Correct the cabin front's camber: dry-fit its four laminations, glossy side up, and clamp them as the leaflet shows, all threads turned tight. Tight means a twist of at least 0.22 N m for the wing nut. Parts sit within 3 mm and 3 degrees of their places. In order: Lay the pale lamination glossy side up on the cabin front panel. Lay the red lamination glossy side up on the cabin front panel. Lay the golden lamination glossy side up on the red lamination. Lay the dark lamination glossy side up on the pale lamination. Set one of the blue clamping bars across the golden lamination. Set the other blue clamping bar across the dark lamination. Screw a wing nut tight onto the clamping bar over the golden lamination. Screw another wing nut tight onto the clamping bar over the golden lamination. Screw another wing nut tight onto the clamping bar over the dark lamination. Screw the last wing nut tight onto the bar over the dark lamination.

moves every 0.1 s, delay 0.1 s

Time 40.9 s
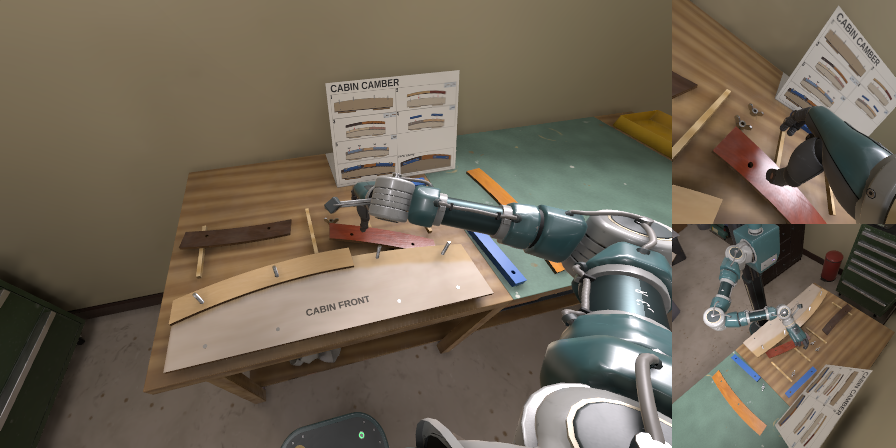C550 R518622361497599513488487598065t515507625i524587625m506587625r490540566l478539560e600572298 E487550

R527504484491517504500
R523505486493512503500
R515508490496507502500
R508509494
R503507497
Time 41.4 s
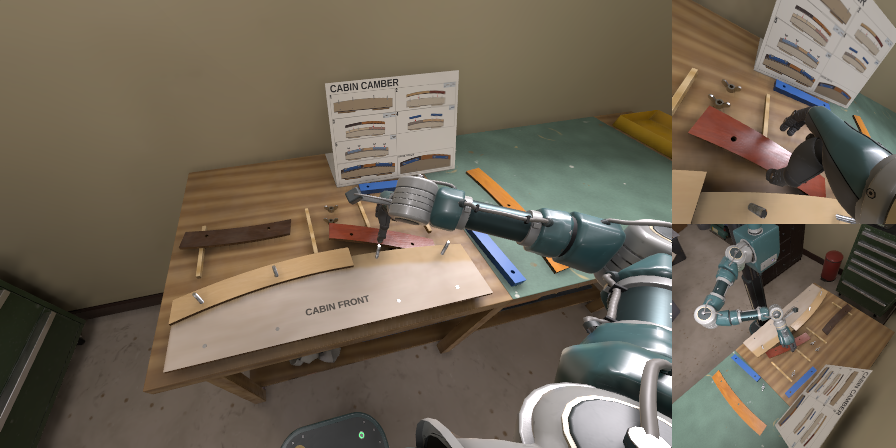C550 R530625355491600501513500599065t515507625i524587625m506587625r490540566l478539560e606570292 E487550

hold
hold
hold
R497507499500500499500t500499500
R496515499t500505500i500497500m500497500r500500499l501500499
R497518499t500501500i500498500m500498500r501500500l501500500e497504502
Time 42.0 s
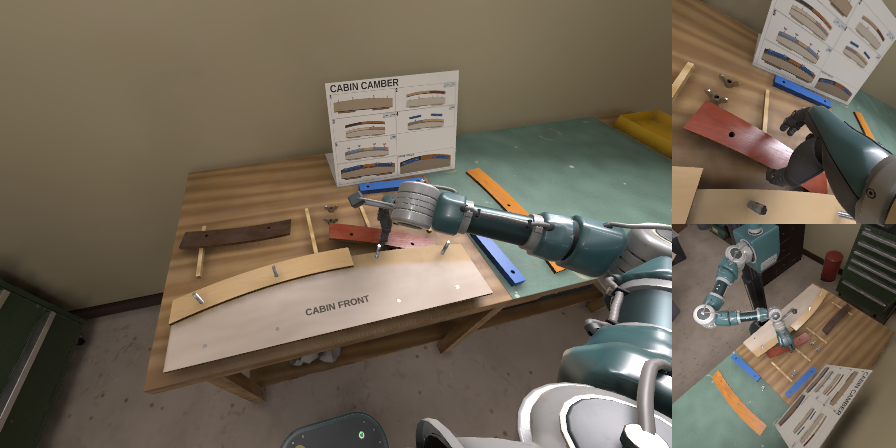C550 R531627354492600501513500599065t515507625i524587625m506587625r490540566l478539560e606571291 E487550

R498514499t500503500i500498500m500497500r500500499
R499509499t500512499i500493500m500493499r500500498l500501498
R498507498t500501500i500499500m500499500r499500500l500501500
Rt500498500i500501500m500502500r500500501l500500501
Rt500493500i500504500
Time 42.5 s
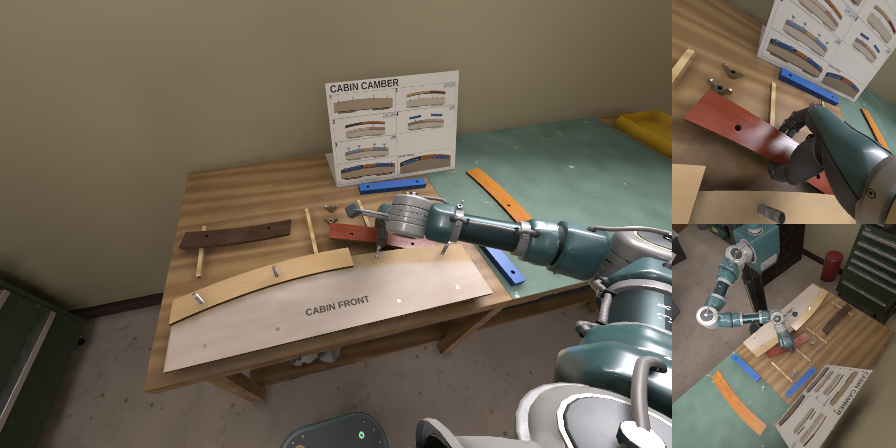C550 R530634354492600501513500599051t515515625i524581626m506581625r490540565l479540558e605573292 E487550

Rt500497500
hold
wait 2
R499497501t500504500i500495500m500495500
R498496502
Rt500504500i500495500m500495500
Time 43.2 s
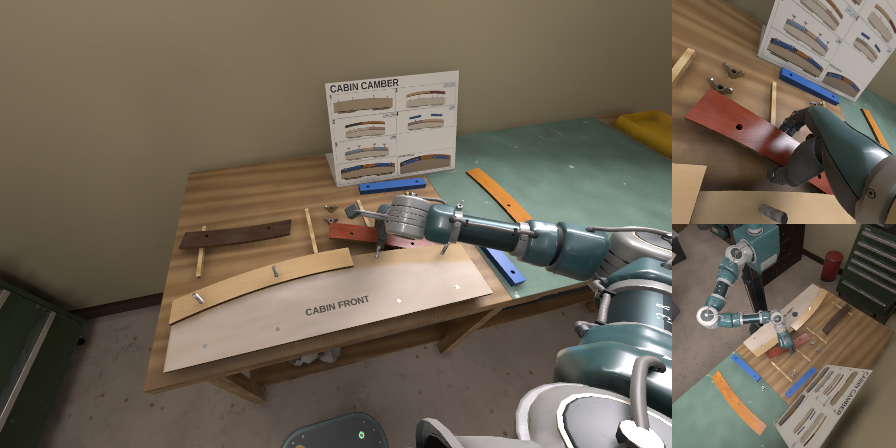C550 R530635354492600501513500599059t515510625i524584626m506584625r490540566l479539560e605573292 E487550

R498498500499500500500t500504500i500495500m500495500
R499499499t500504500i500495500m500495500
Rt500499500i500495500m500495500
Rt500504499i500498499m500499499l500500499
Rt501514498i499495499m500496499r500500497l500500498
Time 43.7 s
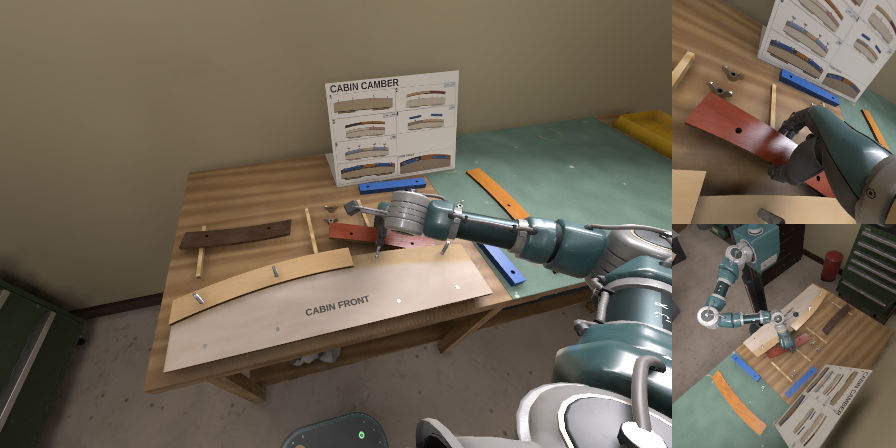C550 R529634355492600500513501599049t515513625i524577626m506577625r490540566l479539560e604573293 E487550

Rt501524496i499492499m500493498l501500497
Rt501524496i499490499m500490498r500500497
Rt501524495i499487498m500488497r500500497l501501497
Ri499486498m500487497r500500497
Rr500500497l500500498
